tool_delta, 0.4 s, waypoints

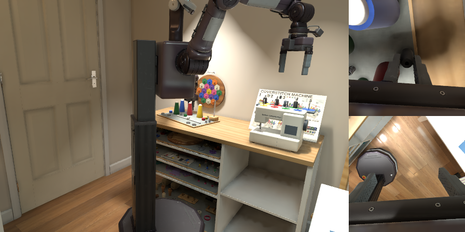R 459 50 940, 0 100 0, 29 0 -96, 110. L 152 447 1955, 0 100 0, 90 0 44, 23. Base. Camera 1251, 1 25 97, 100 -3 0

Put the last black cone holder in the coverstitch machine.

R500500500500500500500 L498498449500500500497 B500500500
